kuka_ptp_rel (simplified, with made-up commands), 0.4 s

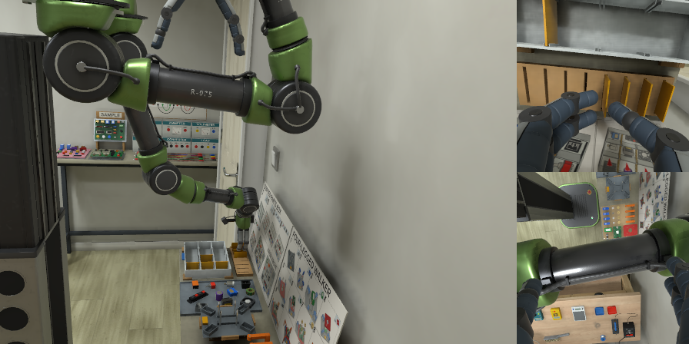R joints -4 76 129 -3 115 2, 274 -202 1619, 0 0 -100, 100 0 0, 126, tips 0 -75 146, 12 74 147, -12 74 147. L joints 20 12 63 -42 -66 -95, 495 442 865, 0 1 -100, -1 100 1, 11, tips 0 15 145, 12 -13 146, -12 -13 146. Torso joints 829. Base. Camera 235 -981 1625, 20 93 -30, 98 -18 8

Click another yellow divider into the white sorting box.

R: PTP_REL {A1 0.01, A2 -0.05, A3 -0.06, A4 0.00, A5 0.09, A6 -0.01}
L: PTP_REL {A1 0.10, A2 1.06, A3 -3.40, A4 -0.71, A5 1.79, A6 1.63}
L: GRIP(11.0)
